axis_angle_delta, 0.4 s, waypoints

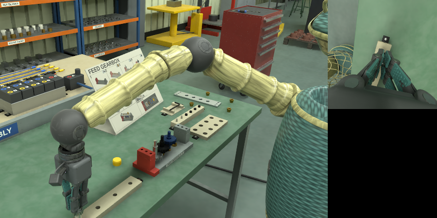R 702 395 913, 0 0 -100, 95 -32 0, 5. Base. Camera 305 977 1527, 25 -87 -44, -95 -29 4

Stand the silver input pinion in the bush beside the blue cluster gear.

position: -0.1 0.0 2.2; gripper: 0.0
base: 0.0 0.0 0.0
